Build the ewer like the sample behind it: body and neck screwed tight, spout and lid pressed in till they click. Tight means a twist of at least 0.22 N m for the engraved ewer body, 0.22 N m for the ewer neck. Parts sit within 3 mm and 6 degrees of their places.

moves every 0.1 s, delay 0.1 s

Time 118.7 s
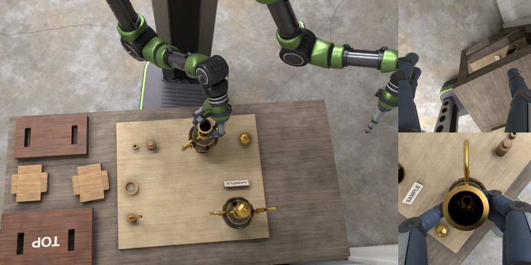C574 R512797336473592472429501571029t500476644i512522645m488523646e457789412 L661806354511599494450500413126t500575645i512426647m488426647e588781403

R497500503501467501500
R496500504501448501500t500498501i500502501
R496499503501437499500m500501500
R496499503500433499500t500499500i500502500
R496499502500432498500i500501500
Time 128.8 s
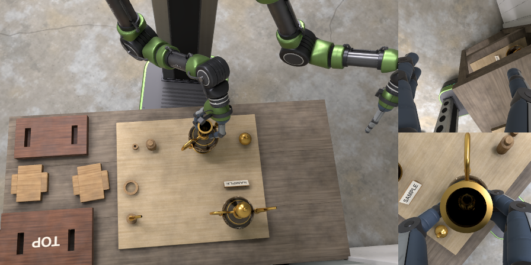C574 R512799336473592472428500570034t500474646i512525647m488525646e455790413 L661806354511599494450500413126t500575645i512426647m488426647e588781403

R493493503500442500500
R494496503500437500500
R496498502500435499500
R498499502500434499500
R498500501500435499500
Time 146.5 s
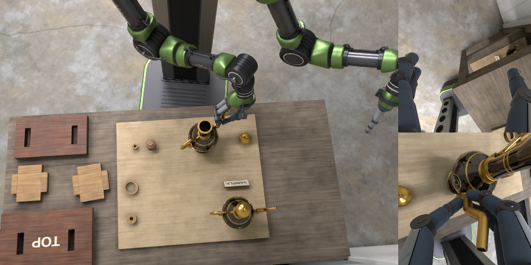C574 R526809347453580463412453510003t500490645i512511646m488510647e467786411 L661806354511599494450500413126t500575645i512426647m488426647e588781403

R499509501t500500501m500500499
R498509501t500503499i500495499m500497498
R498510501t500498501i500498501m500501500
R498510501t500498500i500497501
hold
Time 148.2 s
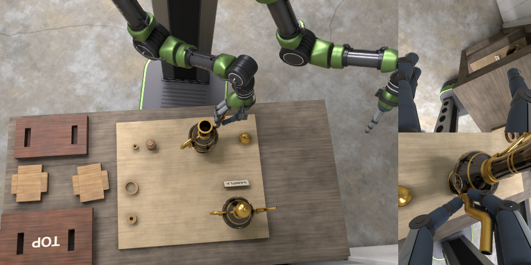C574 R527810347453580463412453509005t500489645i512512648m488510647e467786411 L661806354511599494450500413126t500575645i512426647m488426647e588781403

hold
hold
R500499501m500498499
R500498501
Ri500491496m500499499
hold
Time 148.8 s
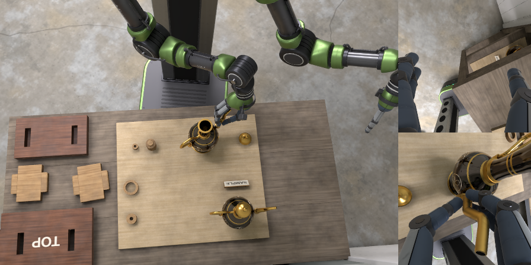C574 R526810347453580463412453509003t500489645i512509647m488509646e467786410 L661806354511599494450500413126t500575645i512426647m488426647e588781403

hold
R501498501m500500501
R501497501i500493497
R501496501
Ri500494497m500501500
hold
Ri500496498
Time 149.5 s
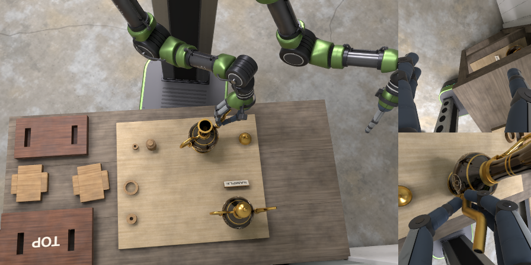C574 R527809347453581463412453509003t500489645i512507646m488510647e467786410 L661806354511599494450500413126t500575645i512426647m488426647e588781403

hold
Ri500498499
hold
Rt500496500i500504500m500503499
R500499502t500487500i500515500m500513499
Rt500479500i500527500m500524498
Rt500481500i500529500m500524499
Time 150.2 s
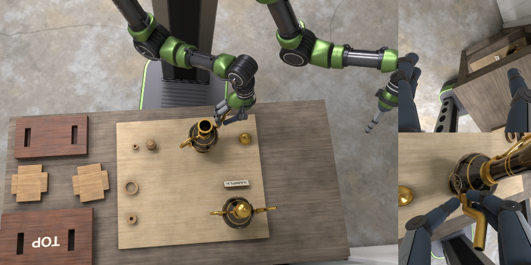C574 R527809347454581463412453509017t500481645i512514645m488518646e467786410 L661806354511599494450500413126t500575645i512426647m488426647e588781403

R499500501i500517501m500514500
Ri500506501m500504501
Rt500498500i500499501
hold
R499500501m500499500
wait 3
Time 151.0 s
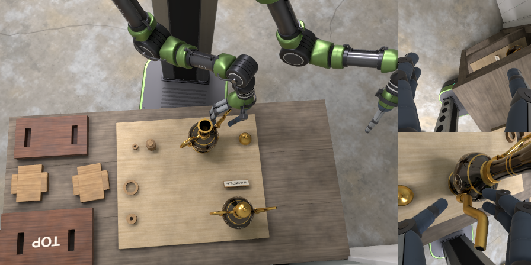C574 R527809347454581463412453509051t500466645i512534646m488534646e467786410 L661806354511599494450500413126t500575645i512426647m488426647e588782403

R502490504
R505480508
R510466513
R513457517
R516448519
R519447521500500499500
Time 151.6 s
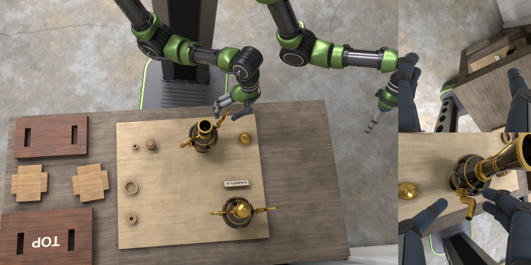C574 R531797351454581463412453508051t500466645i512534647m488534646e474783409 L661806354511599494450500413126t500575645i512426647m488426647e588781403

R524463519502501492500
R529486516504501484500t500504500i500496500m500496500
R535512511506502478500t500511500i500489500m500489500
R537531506507502474500t500504500i500497500m500497500
R533545497508503473500t500502500i500498500m500498500
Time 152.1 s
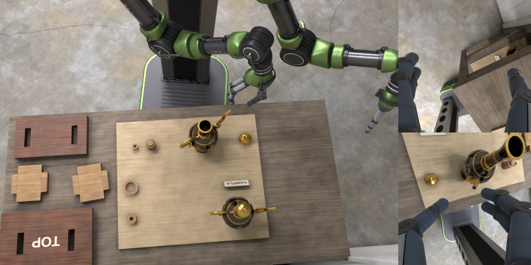C574 R543787357466588466406467508044t500469646i512530647m488531647e479780408 L661806354511599494450500413126t500575645i512426647m488426647e588782403

R525551487509503473500t500501500i500499500m500498500
R512553475509504476500t500508498i500494499m500494499
R500551466509504478500t500503500i500497500m500497500
R491545464508504481500t500502500
R488537468506503484500t500507499i500494499m500494499
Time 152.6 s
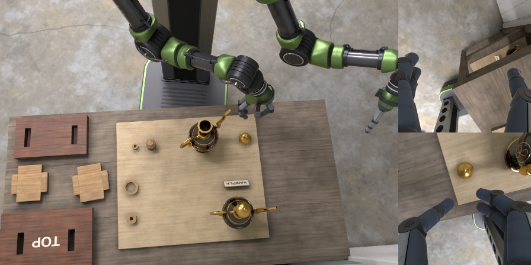C574 R553809351500598479401502511031t500476645i512525646m488525646e468785408 L661806354511599494450500413126t500575645i512426647m488426647e588782403

R490528476505502488500t500502500i500499500m500499500
R494521484504502491500t500507498i500494499m500494499
R497512492502501494500t500497501i500501501m500501501
hold
Rm500502501
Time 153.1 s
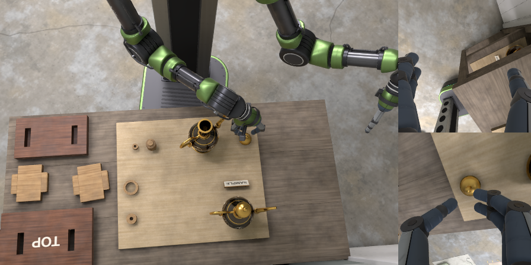C574 R550821340517598487403519516025t500480644i512521646m488522646e460787407 L661806354511599494450500413126t500575645i512426647m488426647e588781403

R499499500i500501500
Rt500499500
R499500500500500501500
R500503500503500504500
R502507498506500509500
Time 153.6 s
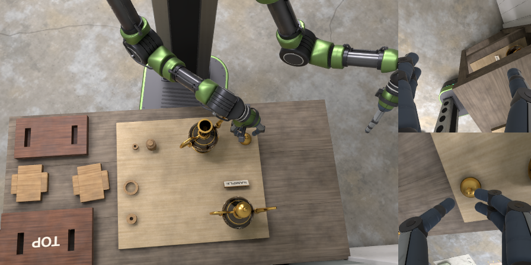C574 R550822340516598487403518516029t500477645i512523647m488523647e461787407 L661806354511599494450500413126t500575645i512426647m488426647e588781403

R503513496509500513500
R504519496511500515500
R502520497508500511500
R500519499
R499515501
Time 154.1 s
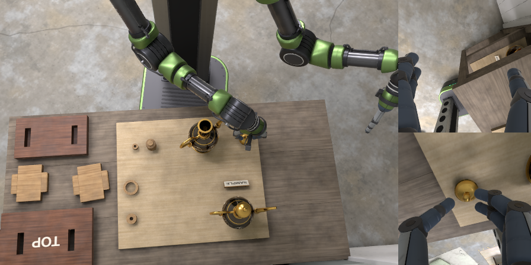C574 R551829339500600500401500517029t500476645i512523647m488523647e469782399 L661806354511599494450500413126t500575645i512426647m488426647e588781403

R499510502t500504500i500496500m500495500
R499505502t500512500i500488500m500488500
R499502501t500509500i500491500m500491500
Rt500504499i500497499m500496499
Rt500502500i500497500m500496500
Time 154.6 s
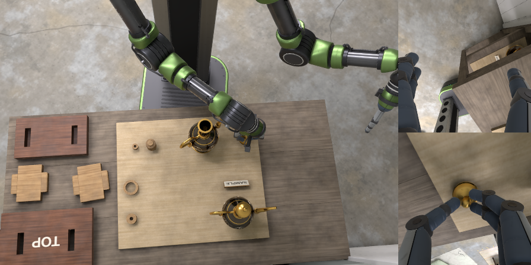C574 R551833339500600500401500517011t500486645i512514647m488514647e469782399 L661806354511599494450500413126t500575645i512426647m488426647e588782403

Rt500502499i500498499m500497499 L499499501
Rt500507498i500494498m500494498
Rt500510496i500492497m500492497
Rt500506498i500496499m500495498
hold
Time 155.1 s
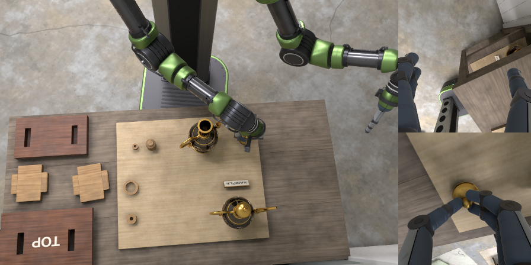C574 R551833339500600500401500517003t500490644i512509645m488511646e469782399 L661806354511599494450500413126t500575645i512426647m488426647e588782403

Ri500498500
hold
hold
R498489501
R496477500499501499500
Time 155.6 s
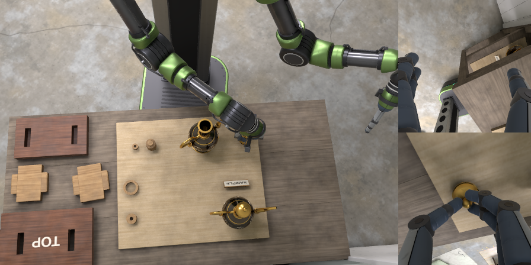C574 R551832339500600500401500517004t500489644i512509645m488511646e469782399 L661806354511599494450500413126t500575645i512426647m488426647e588782403

R492463496497502497500
R487454491495503495500
R482447485493504493500t500506498i500497499m500494498
R478444481493504492500t500507497i500496498
R475443478493504492500t500508497i500495498m500493497
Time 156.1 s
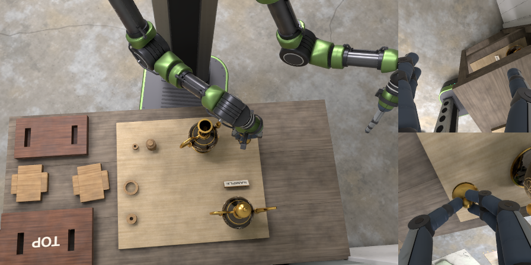C574 R547815335506600493402507520003t500490644i512509645m488511646e466783400 L661806354511599494450500413126t500575645i512426647m488426647e588782403

R472443477494505493500t500507497
R470443480496506495500
R467443484497506496500
R465444492499506498500
R462446500501506501500
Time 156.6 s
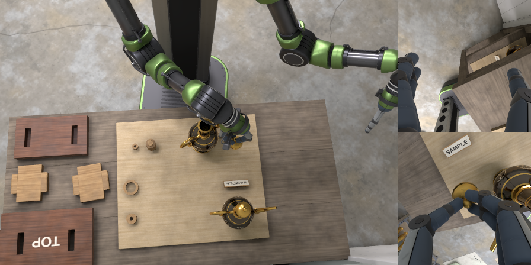C574 R534790326514598485406518527002t500490644i512509645m488511646e463783397 L661806354511599494450500413126t500575645i512426647m488426647e588781403

R459450511504507504500
R458456520507508507500
R460468525509508510500
R465481525510507512500
R475496519509505511500
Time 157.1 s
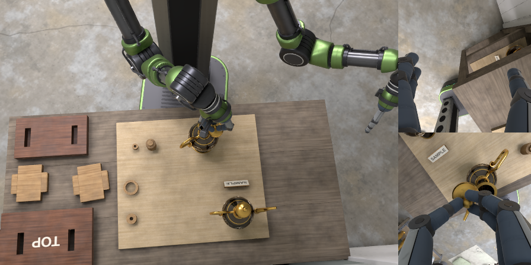C574 R517771332506599492408508539002t500490644i512509645m488511646e463781391 L661806354511599494450500413126t500575645i512426647m488426647e588781403

R484506511506503508500
R492508505
hold
R499501502501500501500
R499499501
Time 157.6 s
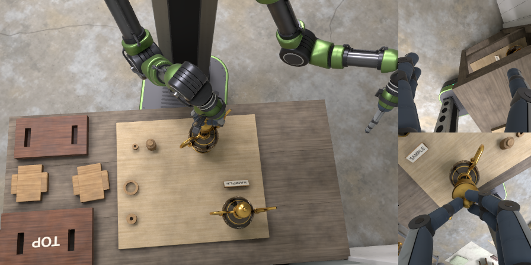C574 R511773336497600498409498542002t500490644i512509645m488511646e463781391 L661806354511599494450500413126t500575645i512426647m488426647e588781403

hold
R499499501
R499501501500500501500
R500504501500500502500
R500507501501500502500
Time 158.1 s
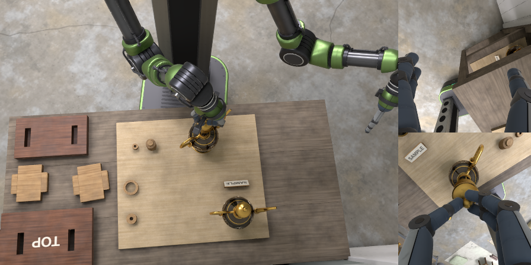C574 R511773336495600499409496542002t500490644i512509645m488511646e464780391 L661806354511599494450500413126t500575645i512426647m488426647e588781403

R500509501501500502500
R500509501501500502500
R499509501
R499509501
R499508501
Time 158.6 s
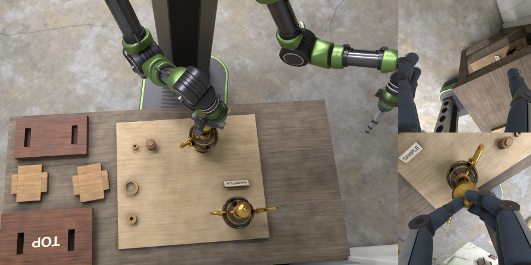C574 R512777336493600501409493542002t500490644i512509645m488511646e463781392 L661806354511599494450500413126t500575645i512426647m488426647e588782403

R499506501
hold
R499502501
hold
hold
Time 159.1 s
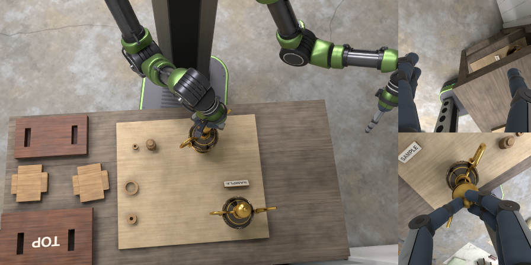C574 R512779336493600501409493542002t500490644i512509645m488511646e462782393 L661806354511599494450500413126t500575645i512426647m488426647e588781403

hold
R499502501
R499505501
R499507501
R499507501
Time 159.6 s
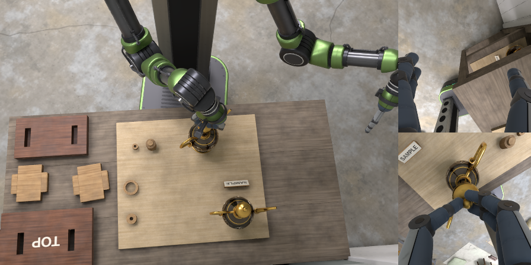C574 R512780336493600501409493542002t500491643i512508645m488511645e462782394 L661806354511599494450500413126t500575645i512426647m488426647e588781403

R498508501
R498509501
R498509501
R498509501
hold
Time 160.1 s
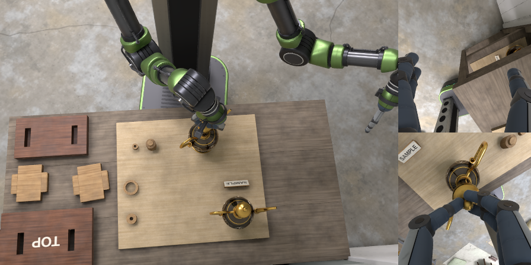C574 R512782336493600500409493542001t500491643i512507644m488511644e461783394 L661806354511599494450500413126t500575645i512426647m488426647e588781403

hold
R499508500
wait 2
R498505500
R498502500
R498499500
R499497500
R498497501
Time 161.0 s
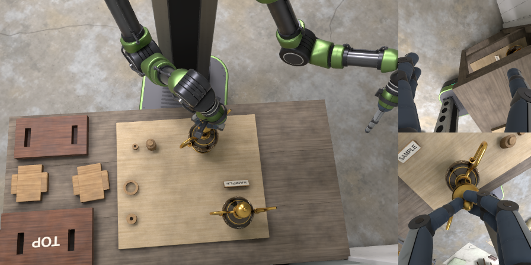C574 R512781336492600501409493542001t500491643i512507644m488511644e462783394 L661806354511599494450500413126t500575645i512426647m488426647e588782403

R498496501
hold
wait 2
R499499501m500493498
Rt500500499i500503500m500499499
Rt500489502i500513502m500510501
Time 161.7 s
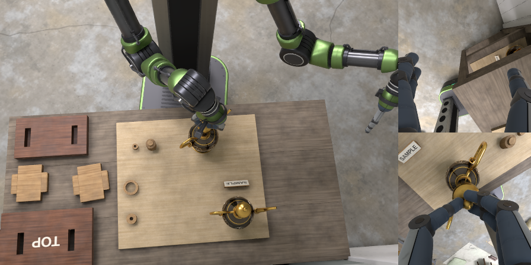C574 R512781336493600501409493542001t500491644i512507645m488511646e462783394 L661806354511599494450500413126t500575645i512426647m488426647e588782403

Rt500481502i500520502m500517501
Rt500481502i500519501m500518501
Ri500512500m500512500
Rt500495500m500505500
R499499502m500501500
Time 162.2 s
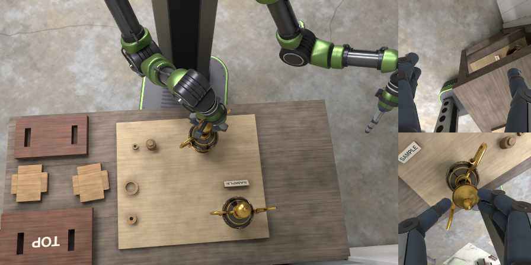C574 R512781336493600501409493542041t500471646i512528646m488529647e462782394 L661806354511599494450500413126t500575645i512426647m488426647e588781403

R499492502
R497484502499500499500
R488478502494500495500
R477478503488500490500
R464487505485499487500
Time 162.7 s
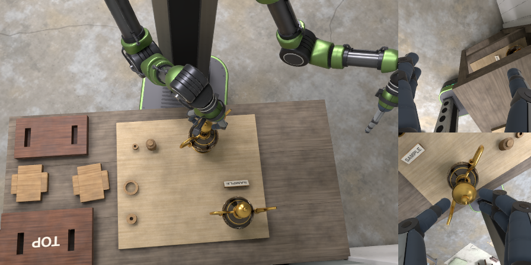C574 R509775336498600494409500542042t500470646i512529646m488529647e460783394 L661806354511599494450500413126t500575645i512426647m488426647e588781403

R454498506484499487500
R450508506486500489500
R451514505488500492500
R457516505490500494500
R465515504492500496500
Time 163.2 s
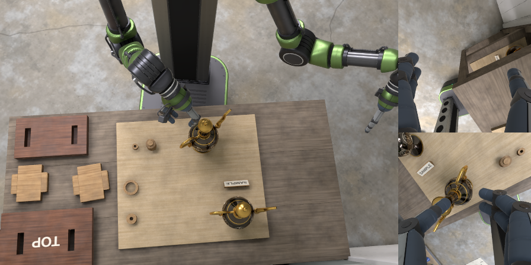C574 R491776337512596475411522539042t500470646i512529646m488529647e446790408 L660806354511599494450500413126t500575645i512426647m488426647e588781403

R474513503494500497500
R481510502495500497500
R489506502
R494502502
hold
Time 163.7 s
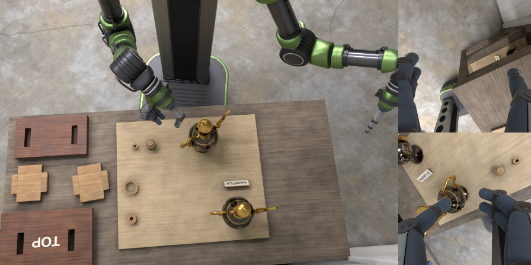C574 R482781338517593467412529537042t500470646i512529646m488529647e438793423 L661806354511599494450500413126t500575645i512426647m488426647e588781403

hold
R499500501
hold
hold
hold
R498500502
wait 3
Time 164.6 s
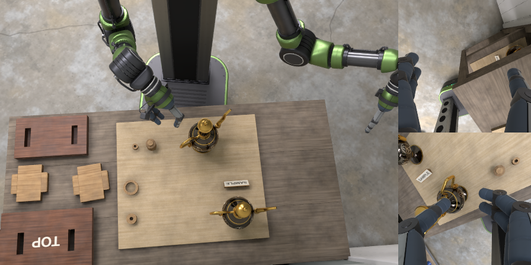C574 R481781339517593467412529537042t500470646i512529646m488529647e437793424 L661806354511599494450500413126t500575645i512426647m488426647e588781403

hold
hold
hold
hold
hold
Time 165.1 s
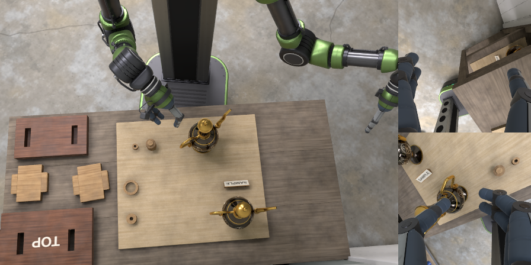C574 R481781339517593467412529537042t500470646i512529646m488529647e437793424 L661806354511599494450500413126t500575645i512426647m488426647e588781403

hold
hold
hold
hold
hold
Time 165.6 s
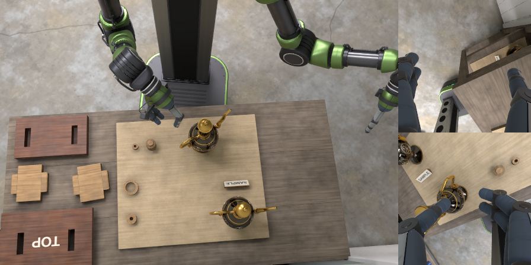C574 R481781339517593467412529537042t500470646i512529646m488529647e437793424 L661806354511599494450500413126t500575645i512426647m488426647e588781403

done
